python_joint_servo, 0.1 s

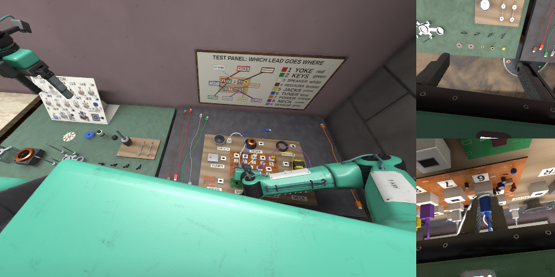R joints 58 34 -120 121 -6 -80 111, 421 -109 55, 68 8 -73, -11 99 1, 17. L joints -47 82 72 111 94 -115 15, 377 583 466, 0 0 -100, 0 -100 0, 110. Torso joints 807. Base. Camera 121 18 763, 52 10 -85, 20 -98 0
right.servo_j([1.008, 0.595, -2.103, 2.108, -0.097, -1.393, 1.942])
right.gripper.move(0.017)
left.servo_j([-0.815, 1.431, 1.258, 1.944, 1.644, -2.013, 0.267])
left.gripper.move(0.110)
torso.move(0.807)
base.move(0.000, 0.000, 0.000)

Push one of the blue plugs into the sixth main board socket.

right.servo_j([1.005, 0.604, -2.107, 2.107, -0.090, -1.400, 1.939])
right.gripper.move(0.000)
left.servo_j([-0.814, 1.433, 1.259, 1.948, 1.646, -2.014, 0.271])
base.move(0.000, 0.000, -0.001)
